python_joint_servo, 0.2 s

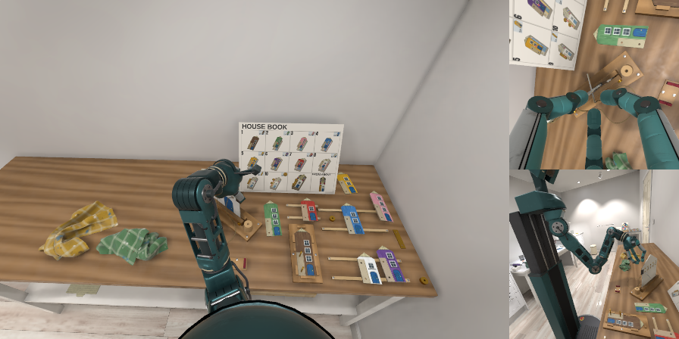R joints -24 23 129 -39 -94 -162, 521 75 230, 39 -16 -91, -86 29 -42, 19, tips 0 -18 152, 16 9 152, -16 9 153. Torso joints 680. Base. Camera 110 3 755, 69 2 -72, 2 -100 0
arm.servo_j([-0.426, 0.401, 2.260, -0.686, -1.644, -2.832])
arm.gripper.move(0.019)
arm.move_thumb(0.000, -0.018, 0.152)
arm.move_index(0.016, 0.009, 0.152)
arm.move_middle(-0.016, 0.009, 0.153)
torso.move(0.680)
base.move(0.000, 0.000, 0.000)

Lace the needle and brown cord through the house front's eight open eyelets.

arm.servo_j([-0.217, 0.504, 2.216, -0.372, -1.787, -2.800])
arm.move_thumb(0.000, -0.017, 0.152)
arm.move_index(0.015, 0.009, 0.152)
